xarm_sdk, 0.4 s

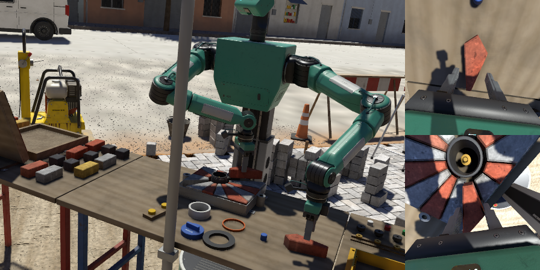R 311 91 107, 0 1 -100, -72 -70 -1, 46. L 631 459 74, 0 0 -100, -100 0 0, 56. Base. Camera 1891 611 748, -87 -39 -30, -44 89 9
right.set_servo_cartesian([311.4, 91.4, 106.8, -179.6, 0.1, -45.7])
right.set_gripper_position(354)
left.set_servo_cartesian([631.2, 459.0, 73.8, -179.9, 0.0, -90.3])
left.set_gripper_position(432)
base.move(0.0, 0.0, 0.0)

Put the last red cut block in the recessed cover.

right.set_servo_cartesian([311.2, 90.5, 105.1, -179.7, 0.0, -45.7])
right.set_gripper_position(270)
left.set_servo_cartesian([630.3, 460.3, 71.7, -179.8, 0.1, -89.8])
base.move(0.1, 0.0, 0.0)
